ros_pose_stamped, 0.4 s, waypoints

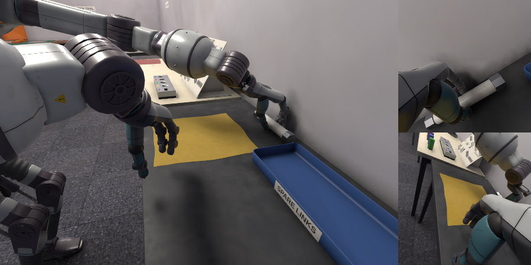R 605 -348 874, 0 1 -100, 56 83 1, 74, tips 22 11 153, 30 105 155, 6 105 155. L 1018 -162 824, 18 0 -98, -98 -4 -18, 32, tips 21 -42 153, 30 -92 155, 6 -96 155. Base. Camera 622 -754 1157, 19 85 -48, 98 -22 -1
right_pose: {position: {x: 0.6054, y: -0.3485, z: 0.8736}, orientation: {x: -0.291, y: -0.957, z: -0.003, w: 0.001}}
right_gripper: {position: 0.0743}
right_thumb: {thumb_x: 0.0216, thumb_y: 0.0107, thumb_z: 0.1532}
right_index: {index_x: 0.0297, index_y: 0.1054, index_z: 0.1549}
right_middle: {middle_x: 0.0059, middle_y: 0.1055, middle_z: 0.1545}
left_pose: {position: {x: 1.0182, y: -0.1623, z: 0.8242}, orientation: {x: -0.718, y: 0.691, z: -0.065, w: 0.064}}
left_gripper: {position: 0.0316}
left_thumb: {thumb_x: 0.0215, thumb_y: -0.0417, thumb_z: 0.1535}
left_index: {index_x: 0.0297, index_y: -0.0920, index_z: 0.1549}
left_middle: {middle_x: 0.0060, middle_y: -0.0955, middle_z: 0.1546}
base: {forward: 0.0000, left: 0.0000, turn_left: 0.000}

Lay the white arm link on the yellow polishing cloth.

right_pose: {position: {x: 0.6062, y: -0.3485, z: 0.8730}, orientation: {x: -0.291, y: -0.957, z: -0.003, w: 0.001}}
right_gripper: {position: 0.0744}
right_thumb: {thumb_x: 0.0216, thumb_y: 0.0103, thumb_z: 0.1532}
right_index: {index_x: 0.0298, index_y: 0.1057, index_z: 0.1550}
right_middle: {middle_x: 0.0059, middle_y: 0.1066, middle_z: 0.1544}
left_pose: {position: {x: 1.0193, y: -0.1624, z: 0.8253}, orientation: {x: -0.716, y: 0.692, z: -0.064, w: 0.065}}
left_gripper: {position: 0.0122}
left_thumb: {thumb_x: 0.0235, thumb_y: -0.0583, thumb_z: 0.1472}
left_index: {index_x: 0.0297, index_y: -0.0775, index_z: 0.1517}
left_middle: {middle_x: 0.0060, middle_y: -0.0890, middle_z: 0.1532}
base: {forward: 0.0006, left: -0.0003, turn_left: 0.000}
